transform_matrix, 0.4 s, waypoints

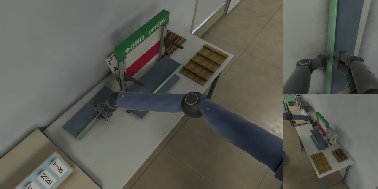R 1068 209 30, 45 21 -87, 79 36 50, 1, tips 0 -12 176, 15 12 178, -15 11 178. Base. Camera 217 351 1399, 51 -28 -81, -48 -88 -1
matrix: -0.413 0.791 0.453 1.068 0.911 0.357 0.206 0.209 0.001 0.497 -0.868 0.030; gripper: 0.001; thumb: 0.000 -0.012 0.176; index: 0.015 0.012 0.178; middle: -0.015 0.011 0.178
base: 0.000 0.000 0.000

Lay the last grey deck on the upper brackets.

matrix: -0.417 0.766 0.489 1.064 0.909 0.350 0.226 0.219 0.002 0.539 -0.843 0.078; gripper: 0.000; thumb: 0.000 0.010 0.165; index: 0.015 -0.007 0.170; middle: -0.015 -0.007 0.169
